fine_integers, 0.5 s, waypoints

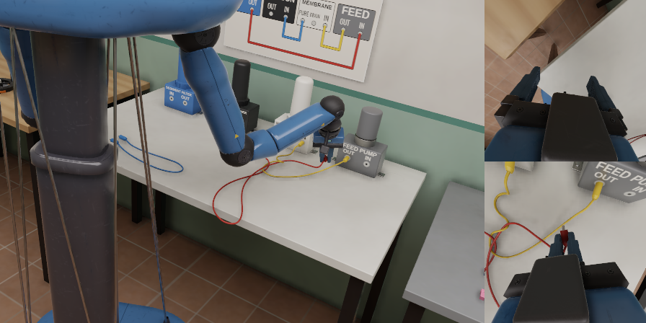R 409 -616 884, 37 -11 -92, 1 -99 12, 13. L 536 320 886, 13 -7 -99, 29 -95 10, 94. Base. Camera -1014 -411 1593, 88 4 -48, 10 -99 10
40928,-61628,88445,29702,438,5743,1325,53595,31983,88560,30139,4526,1847,9400,0,0,0

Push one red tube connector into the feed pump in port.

41510,-72399,86415,29504,-5356,5828,31,53580,31986,88568,30145,4527,1849,9400,-11,10,-2
